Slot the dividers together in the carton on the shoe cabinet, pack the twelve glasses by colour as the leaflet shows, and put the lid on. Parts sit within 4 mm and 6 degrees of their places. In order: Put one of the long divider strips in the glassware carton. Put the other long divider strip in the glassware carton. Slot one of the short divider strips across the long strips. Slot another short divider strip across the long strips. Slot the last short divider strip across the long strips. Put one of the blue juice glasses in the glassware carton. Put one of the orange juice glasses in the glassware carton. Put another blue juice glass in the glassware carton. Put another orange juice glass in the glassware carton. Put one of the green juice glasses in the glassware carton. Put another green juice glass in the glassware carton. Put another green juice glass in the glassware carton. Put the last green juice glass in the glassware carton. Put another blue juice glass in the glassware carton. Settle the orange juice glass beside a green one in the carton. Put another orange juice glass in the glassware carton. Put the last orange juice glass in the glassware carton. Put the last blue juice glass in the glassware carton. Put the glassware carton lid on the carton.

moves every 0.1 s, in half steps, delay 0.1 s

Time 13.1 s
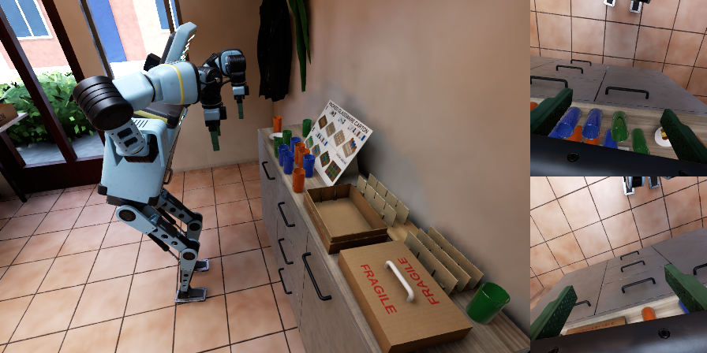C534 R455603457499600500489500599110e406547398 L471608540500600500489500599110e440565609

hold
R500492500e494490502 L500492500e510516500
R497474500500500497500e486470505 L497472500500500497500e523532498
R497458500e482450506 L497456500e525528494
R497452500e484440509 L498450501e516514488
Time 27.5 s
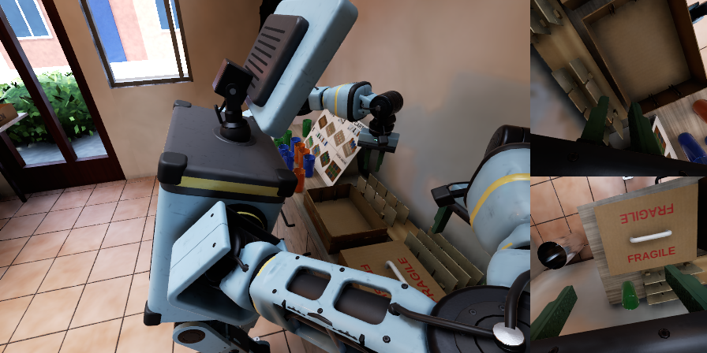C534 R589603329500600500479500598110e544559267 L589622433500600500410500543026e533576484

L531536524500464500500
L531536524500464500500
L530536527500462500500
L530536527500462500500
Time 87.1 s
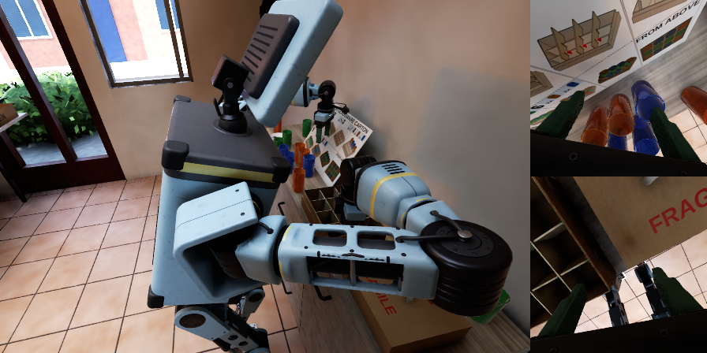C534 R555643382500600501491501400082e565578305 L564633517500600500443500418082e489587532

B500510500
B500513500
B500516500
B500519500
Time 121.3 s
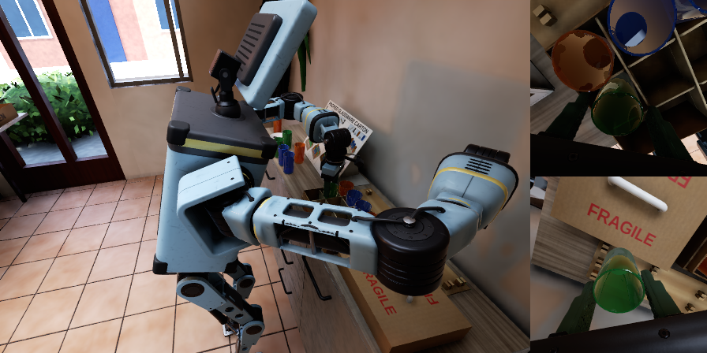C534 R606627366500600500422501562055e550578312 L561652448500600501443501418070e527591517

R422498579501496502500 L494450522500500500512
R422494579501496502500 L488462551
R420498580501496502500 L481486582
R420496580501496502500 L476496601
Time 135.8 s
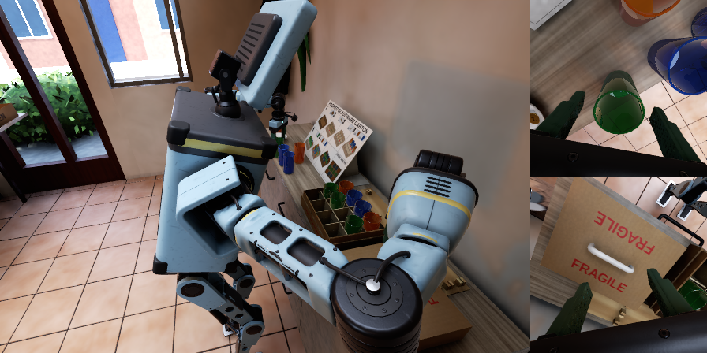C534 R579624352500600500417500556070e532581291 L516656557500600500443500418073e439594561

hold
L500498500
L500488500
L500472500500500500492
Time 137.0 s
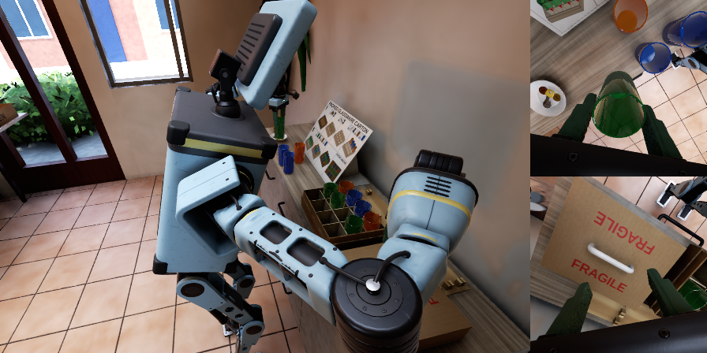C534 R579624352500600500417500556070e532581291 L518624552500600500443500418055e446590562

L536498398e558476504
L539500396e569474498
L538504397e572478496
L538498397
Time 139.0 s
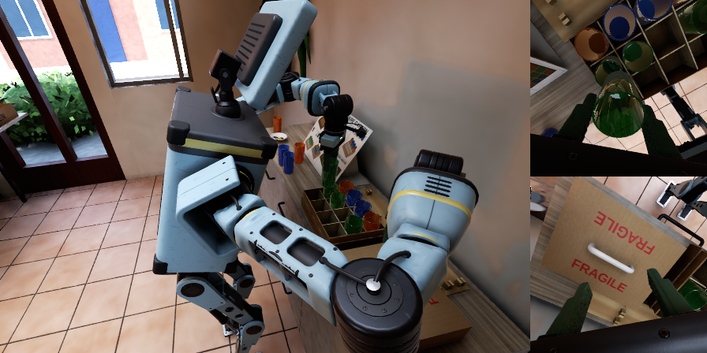C534 R579624352500600500417500556070e532581291 L559625439500600500443500418055e529572506

L533500408
L530500420
L522500443
L512500466
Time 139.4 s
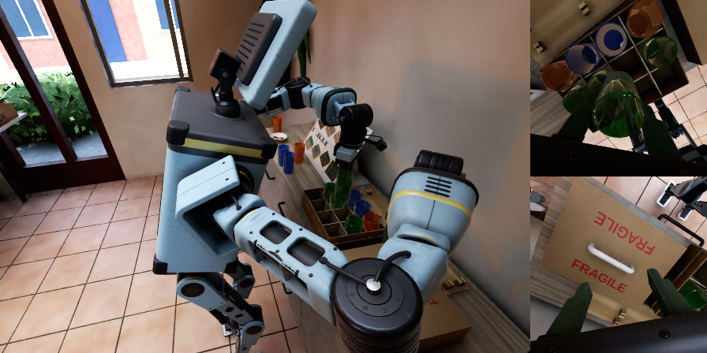C534 R579624352500600500417500556070e532580291 L565626419500600501443501418055e533572488

L505500486
L503498498
hold
hold
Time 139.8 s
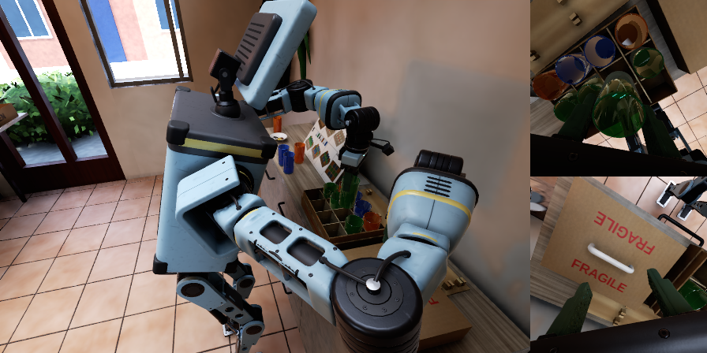C534 R579624352500600500417500556070e532580291 L567626417500600500443501418055e534572486

L501512502
L501526502
L501546502
L501558502
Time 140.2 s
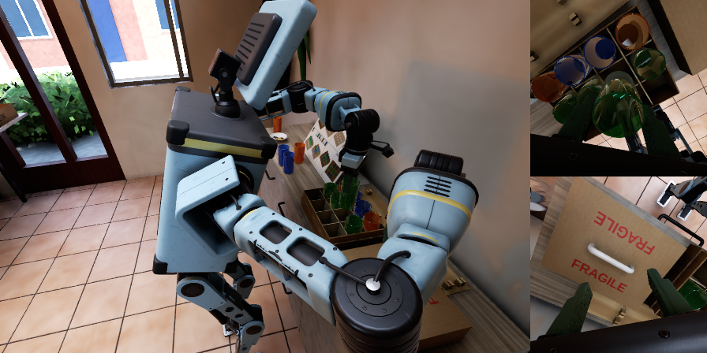C534 R579624352500600500417500556070e532580291 L567630417500600500443501418055e534575486

L501560502
L501558502
L500564500
L500568500
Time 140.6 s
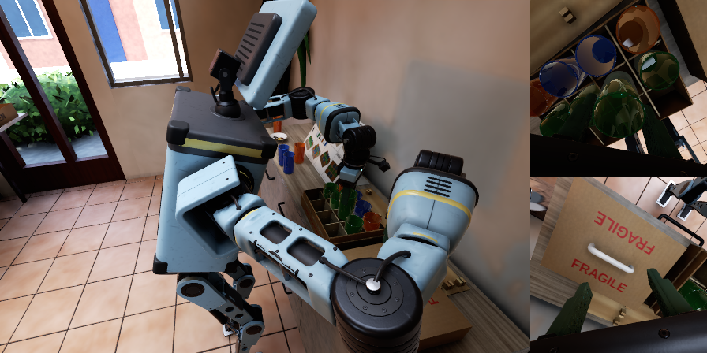C534 R579624352500600500417500556070e532580291 L567643417500600500443501418055e535583487

L499556498
L500538500
L500522500
L500514500
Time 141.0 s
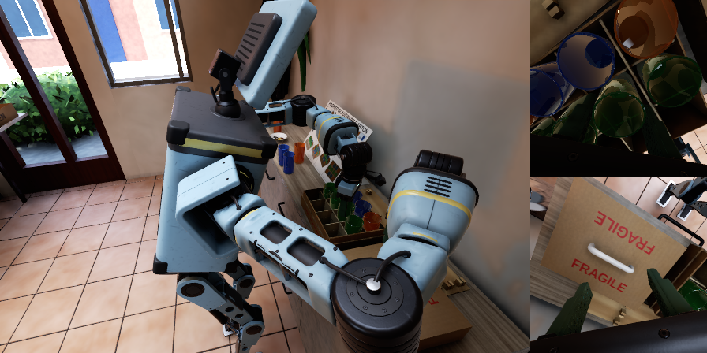C534 R579624352500600500417500556070e532580291 L567654417500600500443500418055e536588486

L500506500
L500502500500500500515
hold
hold
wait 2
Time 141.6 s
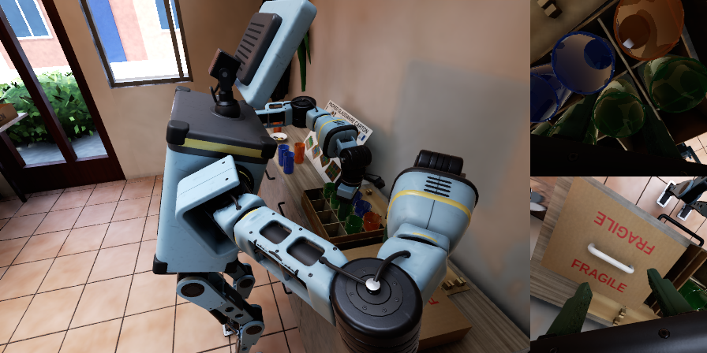C534 R579624352500600500417500556070e532580291 L567655417501600500443501418055e536588486

hold
hold
hold
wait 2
R500500503500500500512 L500498500
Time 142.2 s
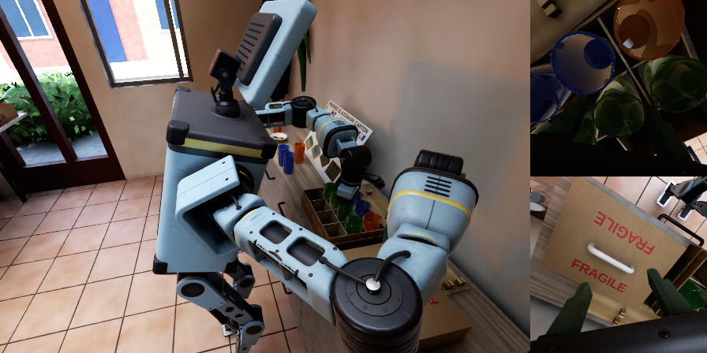C534 R579624352500600500417500556070e532580291 L567655417500600500443500418070e536588486

R496502511 L500488500
R492504523 L500474503
R484508545 L499456508
R476512565 L496448521500500500512
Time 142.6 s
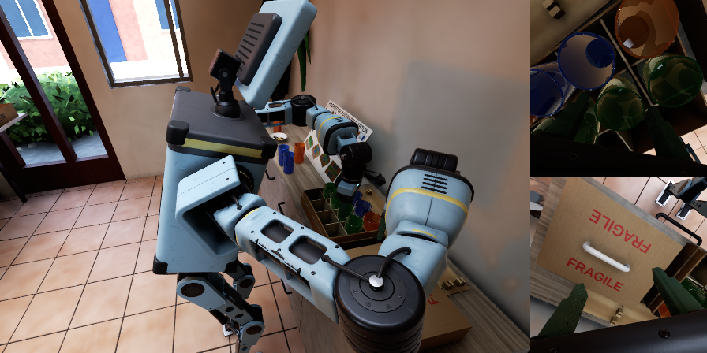C534 R577625357500600500417500556082e534580293 L567650418500600500443501418070e536585488

R470514583 L489462548
R465514594 L482486579e483482578
R462516599 L480496600e475484596
R463516598e548482564 L478496607
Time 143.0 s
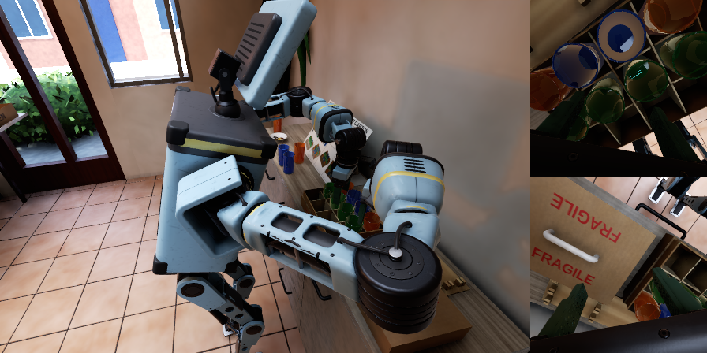C534 R570628376500600500417500556082e544578303 L564645433501600500443501418082e532581503

R463516598e548482571 L476498611
R463514598e546482578 L477498610
R460518597 L476500611
R462516596 L476498608
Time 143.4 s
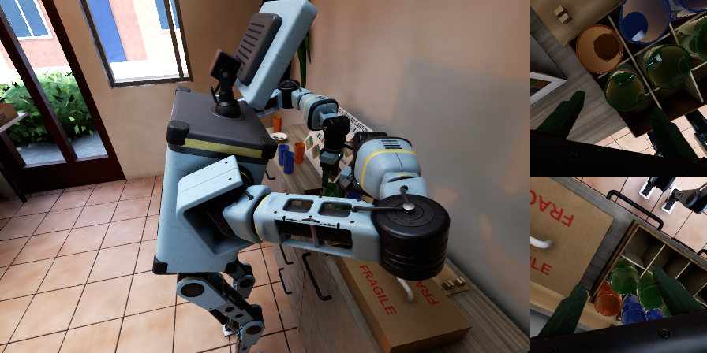C534 R561632397500600500417500556082e554574320 L558645457501600500443500418082e522580524

R465516596 L476498608
R463518598 L474500609
R463516598500502500500e524494602 L476498611
R463516598e516494605 L477498610
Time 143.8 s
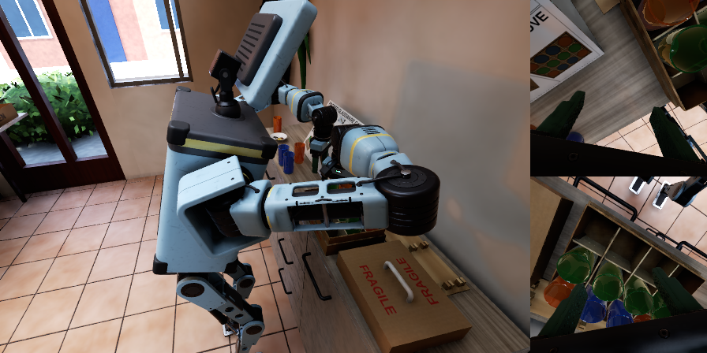C534 R553636418500600499418500557082e561574342 L553644480500600500443500418082e506582542

R465516596e510498603 L476498608
R465518596e504504602 L477498610
R463518598e498508604 L476498611
R464516595e492510599 L476498608
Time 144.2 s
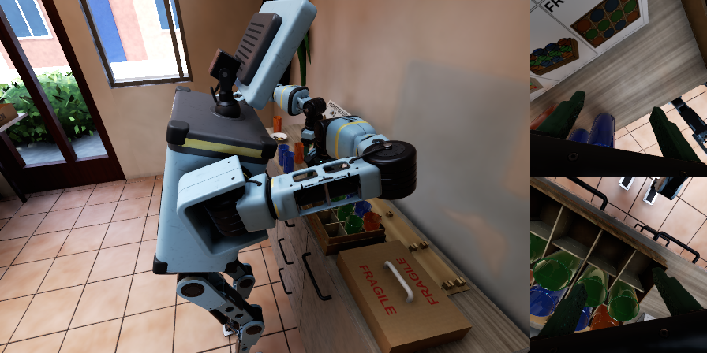C534 R545640439500600499418500557082e562574364 L548644504500600500443500418082e489584554

R466514585e488510587 L476498608
R472512573e485508574 L477498610
R480510550 L476498608
R488504531 L476496608
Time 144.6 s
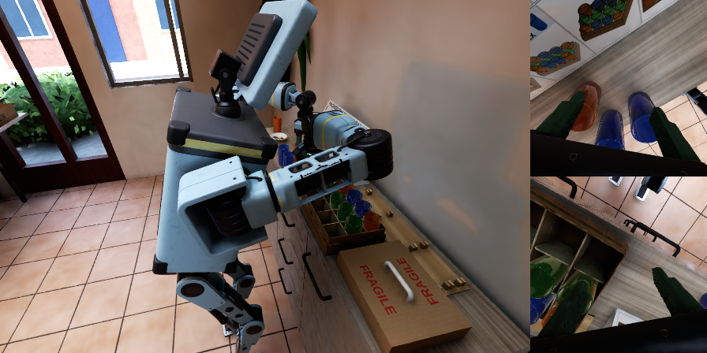C534 R539643455500600499418500557082e559576381 L542643528500600500443500418082e472587560

R495500514 L476496608e441506512
L478500607e450504507
L479498598
L481500584
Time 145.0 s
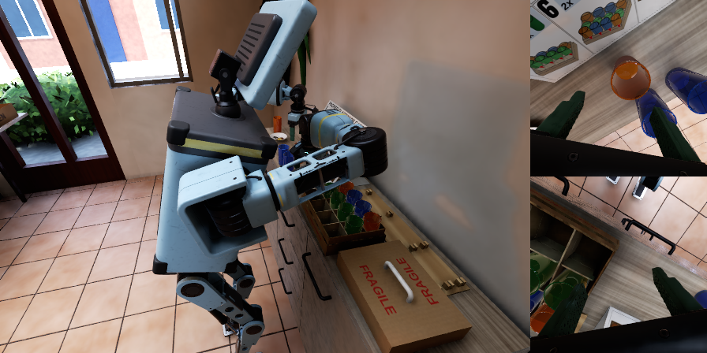C534 R538642457500600500418500557082e558576383 L537643551500600500443500418082e461588562

L487500562
L493498538
L498498517
L499500506
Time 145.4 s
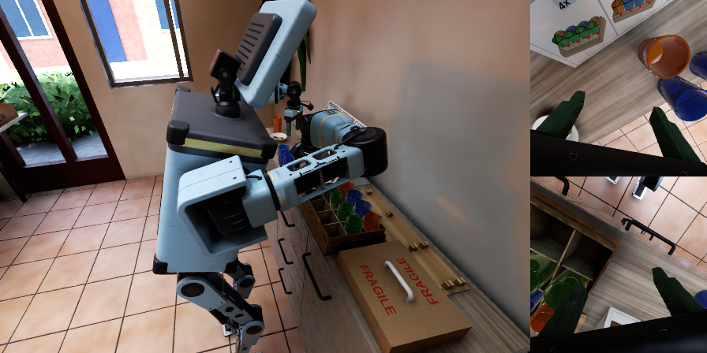C534 R538643457500600500418500557082e559576383 L535643560500600500443500418082e458589562

hold
hold
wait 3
L500502497
hold
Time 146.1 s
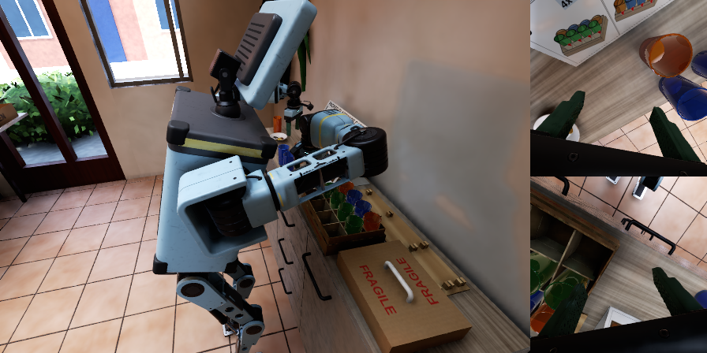C534 R538643457500600500418500557082e559576382 L535643560500600500443500418082e458589562

L500500500
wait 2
B500501500
B500504500
B500508500
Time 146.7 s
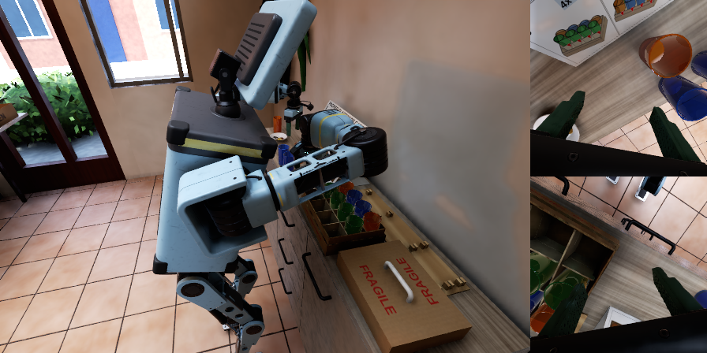C534 R538642457500600500418500557082e558576383 L535643561500600500443500418082e458589563

B500512500
B500515500
B500519500
B500523500
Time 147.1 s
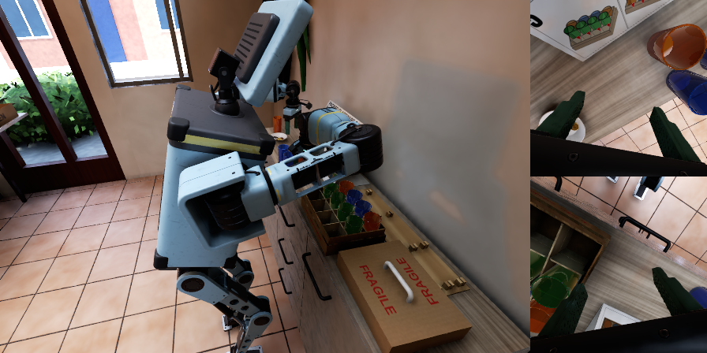C534 R536643463500600500418500557082e557576389 L533643567500600500443500418082e456589569

B500526500
B500528500
B500531500
B500533500
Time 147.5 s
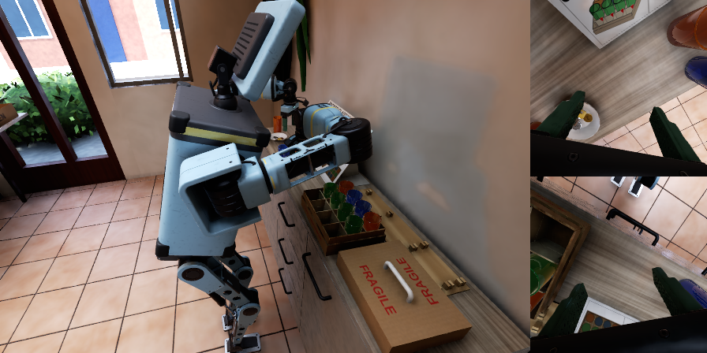C534 R534643475500600500418500557082e554576401 L531643579500600500443500418082e454589581

B500535500
B500536500
B500537500
B500538500
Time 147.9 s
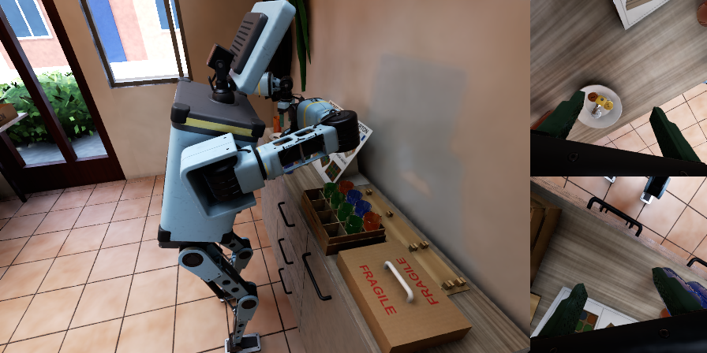C534 R530643491500600500418500557082e551576417 L527643594500600500443500418082e450589596

B500538500
B500538500
B500538500
B500537500
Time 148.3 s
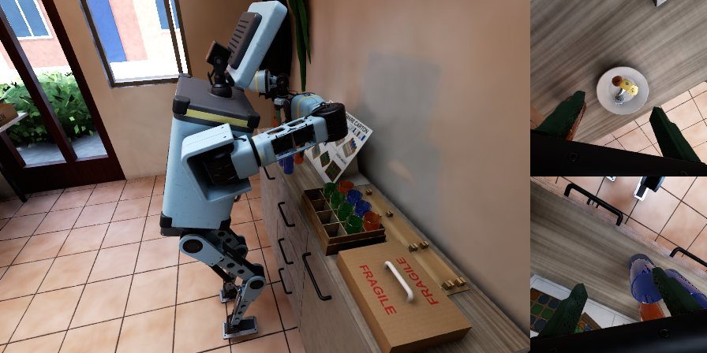C534 R526643507500600500418500557082e547576433 L523643610500600500443500418082e446589612

B500535500
B500533500
R502500499 B500531500
B500528500
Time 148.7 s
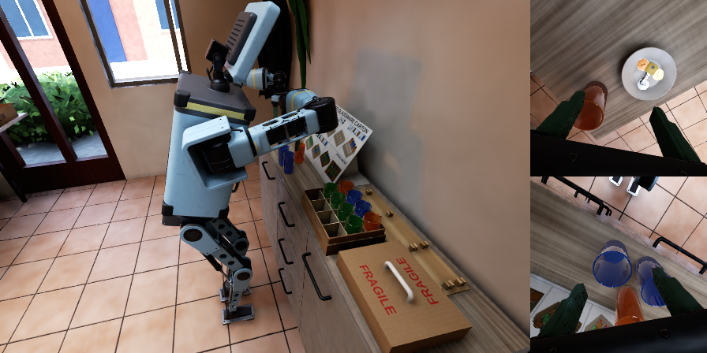C534 R523643521500600500418500557082e544576447 L520643625500600500443500418082e443589627

B500525500
B500522500
B500519500
B500516500
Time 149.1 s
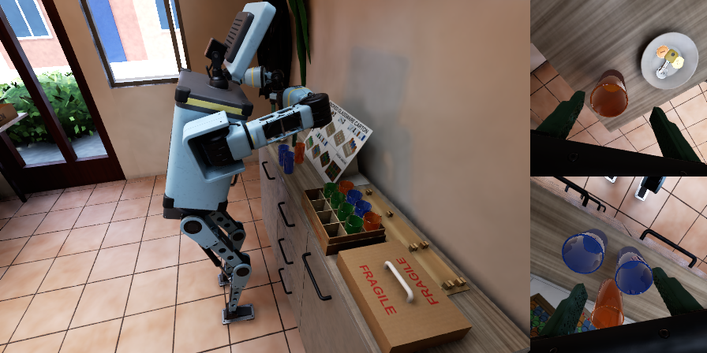C534 R521643531500600500418500557082e541576457 L518643635500600500443500418082e441589636

B500512500
B500508500
hold
hold
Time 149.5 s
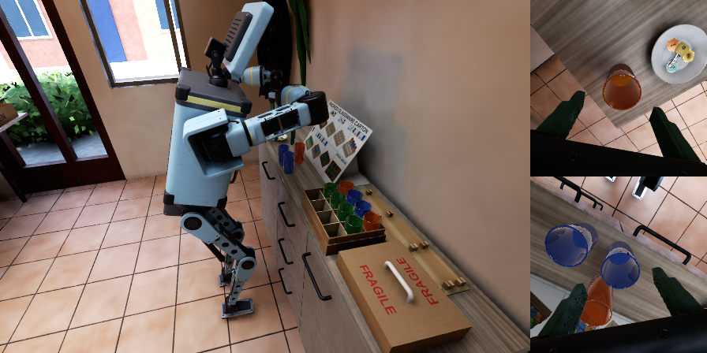C534 R520643535500600500418500557082e541576460 L517643638500600500443500418082e440589640

hold
hold
hold
R497510502
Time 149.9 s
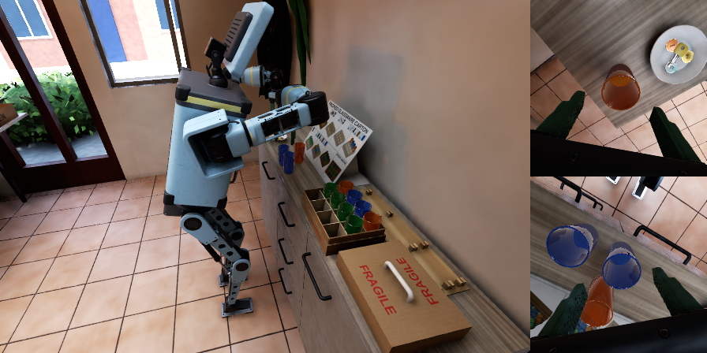C534 R520643534500600500418500557082e541576460 L517643638500600500443500418082e440589640

R496522501
R496540501
R498552501
R500546500
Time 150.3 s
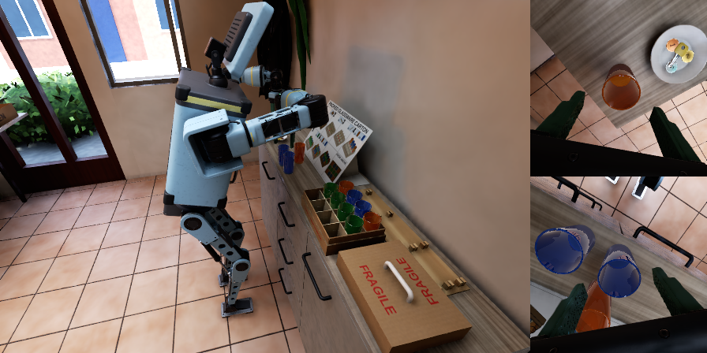C534 R519650535500600500418500557082e541581462 L517643638500600500443500418082e440589640

R500530500500500500468
R499516498
R500508500
hold
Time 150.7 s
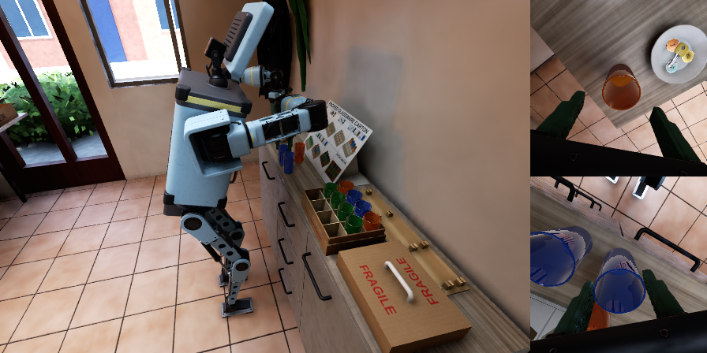C534 R519655535500600500418500557055e541583462 L517643638500600500443500418082e440589640

R500500500
R500488500
R500472500500500500493
R501442502500500500504e497464492
R500418500e494450492
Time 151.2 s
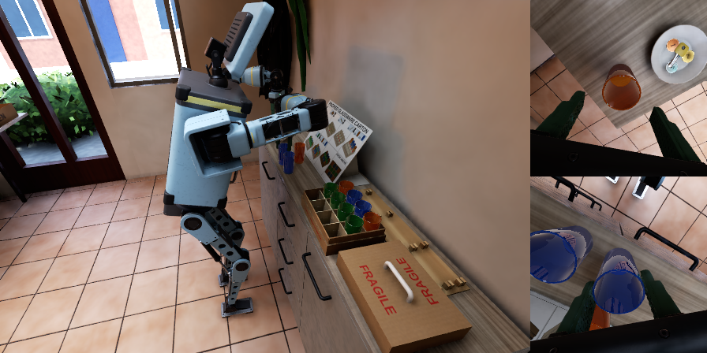C534 R519651535500600500418500557054e541580461 L517643638500600500443500418082e440589640

R502398499e492444486
R503396490e493448480
R510412463e501456454
R517442432e510472427
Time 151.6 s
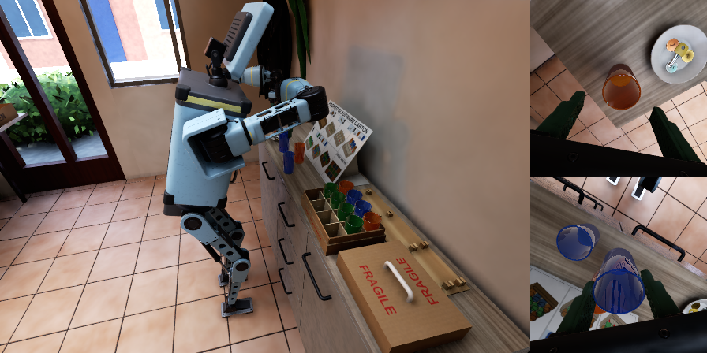C534 R520629533500600500418500557054e540569456 L517643638500600500443500418082e440589640

R526466408e515484404
R528492394e515500394
R527502390e509504386
R528502391500500500500e501508384
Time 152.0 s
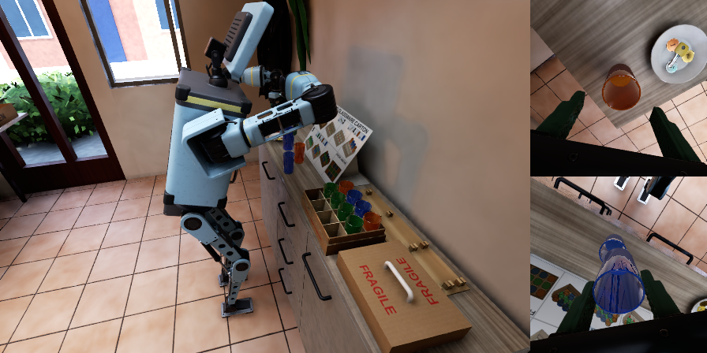C534 R526624513500600500418500557054e543567434 L517643638500600500443500418082e440589640

R528504391e494514382
R529504388e484512385
R529504388
R530502390
